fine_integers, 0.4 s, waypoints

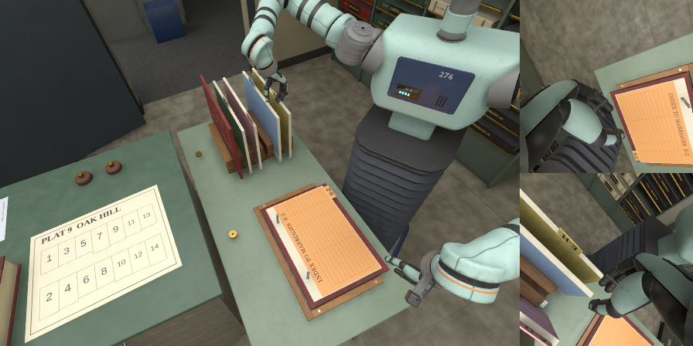R 237 -418 1150, 26 -13 -95, -83 48 -30, 23, tips 13 22 105, 17 57 105, 3 57 105. L 545 125 1109, -20 -76 -62, 18 -65 74, 30, tips 12 -18 104, 17 -60 105, 3 -60 105. Base. Camera 860 62 1736, -45 -43 -78, -60 80 -9
23726,-41826,114989,-14814,25556,-3764,2267,1305,2154,10487,1723,5709,10490,310,5653,10486,54479,12475,110933,22560,998,-3267,2958,1246,-1829,10417,1749,-6048,10505,348,-6044,10503,0,0,0

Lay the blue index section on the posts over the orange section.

15117,-55446,115111,-15223,26316,-2309,2264,1320,2154,10489,1755,5661,10440,308,5649,10489,54504,12489,110916,22567,999,-3267,2955,1247,-1791,10407,1745,-6014,10509,350,-6063,10509,-3,0,4
